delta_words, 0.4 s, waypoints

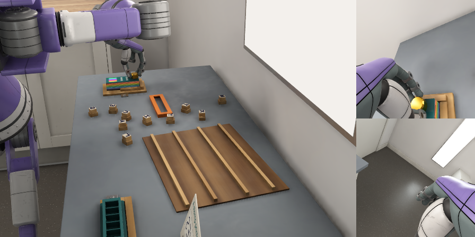R -513 251 656, 0 100 0, 18 0 -98, 96, tips 15 -12 123, 21 106 124, 4 106 125, -13 107 122. L -163 476 1356, -1 100 1, -78 0 -62, 19, tips 15 -30 125, 24 -64 125, 7 -65 125, -11 -43 56. Base. Camera 532, -1 43 90, 100 3 0

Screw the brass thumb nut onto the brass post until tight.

R right 0 L away 1 tipnear 1 cw 45 close 15t500488497i499506498m500506498r500500500
